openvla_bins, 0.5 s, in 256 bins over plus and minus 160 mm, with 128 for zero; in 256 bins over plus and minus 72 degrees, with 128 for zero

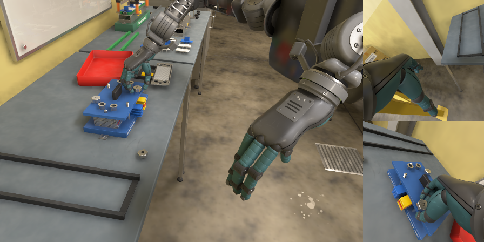R -153 -118 961, -4 83 56, -90 21 -37, 34, tips 15 22 124, 24 71 125, 6 71 125, -10 40 66. L 129 76 444, -5 83 56, 85 -26 46, 96, tips 15 12 123, 21 -106 124, 4 -106 125, -12 -107 122. Base. Camera 533, 5 -83 -56

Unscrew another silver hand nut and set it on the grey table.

127 128 128 124 201 178 73 128 132 128 128 123 128 128 124 128 128 128 128 128 128 128 128 128 128 255 128 128 128 128 128 128 128 128 128 128 128 128 128 128 128
